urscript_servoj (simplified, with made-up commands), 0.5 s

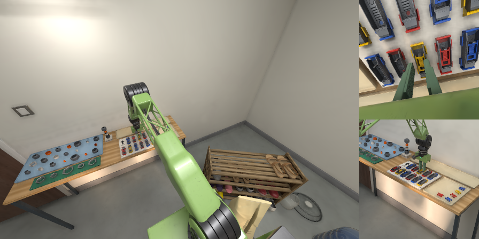R joints -8 65 80 0 35 8, 997 128 29, 0 0 -100, 0 100 0, 23. Torso joints 816. Base. Camera 17 156 931, 71 -36 -61, -45 -89 0
servoj([-0.1354, 1.1388, 1.3979, 0.0023, 0.6052, 0.1356])
rq_move(198)
set_torso([0.816])
set_base([0.000, 0.000, 0.0000])

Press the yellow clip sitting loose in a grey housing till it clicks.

servoj([-0.1259, 1.1494, 1.3961, 0.0029, 0.5966, 0.1254])
